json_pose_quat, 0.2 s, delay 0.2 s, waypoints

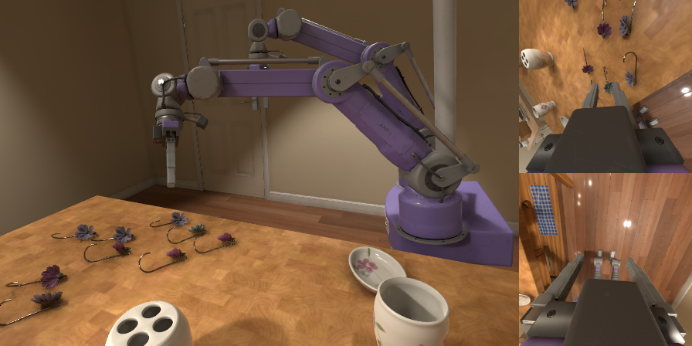R 471 53 250, 0 0 -100, 0 -100 0, 80. L 510 509 124, -27 47 -84, 64 -56 -52, 26. Camera 44 997 350, 41 -85 -32, -91 -41 -5
{"right": {"position": [0.471, 0.053, 0.250], "rotation": [0.000, -1.000, 0.000, -0.001], "gripper": 0.080}, "left": {"position": [0.510, 0.509, 0.124], "rotation": [0.278, -0.884, -0.375, 0.035], "gripper": 0.026}}

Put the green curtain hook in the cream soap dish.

{"left": {"position": [0.514, 0.531, 0.093], "rotation": [0.310, -0.854, -0.417, 0.036]}}
